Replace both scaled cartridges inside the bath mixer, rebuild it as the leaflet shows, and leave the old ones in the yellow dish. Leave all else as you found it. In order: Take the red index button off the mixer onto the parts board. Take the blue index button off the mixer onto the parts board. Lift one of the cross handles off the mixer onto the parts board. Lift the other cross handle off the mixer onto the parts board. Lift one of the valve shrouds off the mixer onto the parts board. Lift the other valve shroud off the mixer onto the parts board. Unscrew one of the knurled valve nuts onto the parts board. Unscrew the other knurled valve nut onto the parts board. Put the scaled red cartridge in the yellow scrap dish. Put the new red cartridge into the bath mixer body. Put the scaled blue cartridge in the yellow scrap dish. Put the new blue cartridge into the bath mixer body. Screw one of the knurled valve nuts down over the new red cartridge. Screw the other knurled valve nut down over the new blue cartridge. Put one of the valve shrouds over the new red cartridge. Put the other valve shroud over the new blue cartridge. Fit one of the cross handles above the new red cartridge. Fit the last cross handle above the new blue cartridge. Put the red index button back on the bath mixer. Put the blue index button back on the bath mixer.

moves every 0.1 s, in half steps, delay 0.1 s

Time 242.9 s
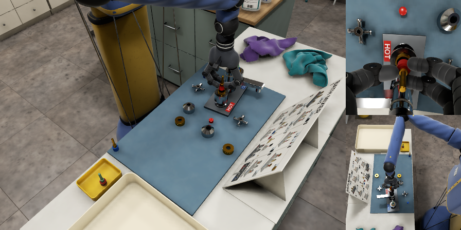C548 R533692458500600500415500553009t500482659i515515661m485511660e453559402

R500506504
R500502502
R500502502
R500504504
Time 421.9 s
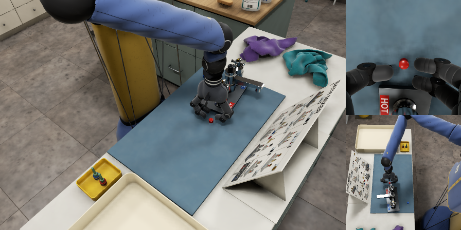C548 R522713436499600500415499552028t500474658i515524660m485524660e441565398

R500528504500500498500
R500512504
R500500502
hold
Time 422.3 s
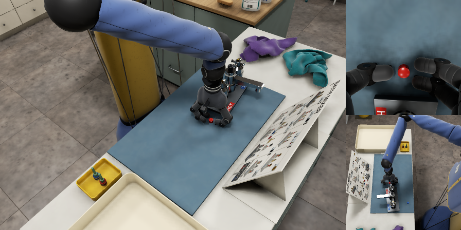C548 R522719436500600500415500552028t500474658i515524660m485524660e441570398

Rt500505500i500496500m500496500
Rt500506500i500495500m500495500
Ri500495500m500495500
Rt500503500i500495500m500495500
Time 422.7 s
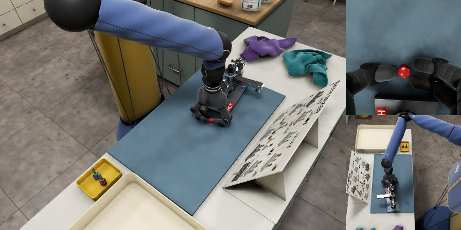C548 R522718436500600500415500552020t500478658i515521660m485521660e441570398

Rt500502500i500495500m500495500
Rt500502500i500495500m500495500
Rt500503500i500495500m500495500
Rt500504500i500495500m500495500
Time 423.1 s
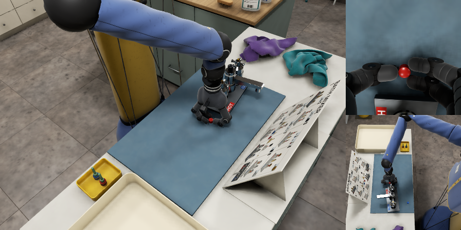C548 R522718436500600500415500552012t500481658i515515660m485515660e441570398

Rt500504500i500495500m500495500
Rt500499500i500499500m500495500
Rt500500499i500499499m500499499
Rt500502498i500498498m500499498
